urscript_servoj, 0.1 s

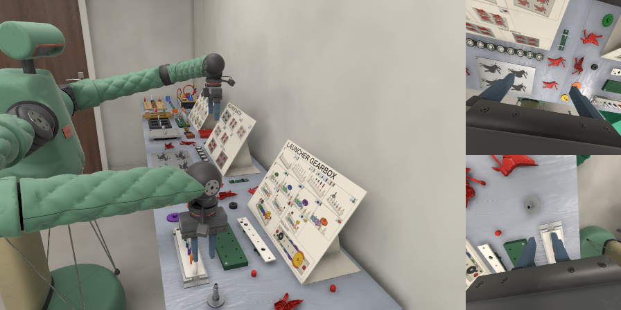R joints 34 96 -39 113 -88 83 -73, 563 -659 99, 0 0 -100, -100 -3 0, 31. L joints 100 26 -82 100 101 -100 76, 729 -24 300, 0 0 -100, 0 -100 0, 110. Torso joints 575. Base. Camera 452 -1259 613, 27 89 -37, 96 -28 3
servoj([0.5857, 1.6842, -0.6809, 1.9754, -1.5287, 1.4400, -1.2681]) # right
rq_move(183) # right
servoj([1.7411, 0.4518, -1.4276, 1.7459, 1.7571, -1.7538, 1.3226]) # left
rq_move(0) # left
set_torso([0.575])
set_base([0.000, 0.000, 0.0000])

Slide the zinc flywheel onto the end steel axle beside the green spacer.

servoj([0.5712, 1.6711, -0.6878, 1.8760, -1.5361, 1.4271, -1.3591]) # right
servoj([1.7410, 0.4529, -1.4274, 1.7468, 1.7573, -1.7538, 1.3224]) # left
set_base([0.000, 0.000, 0.0003])
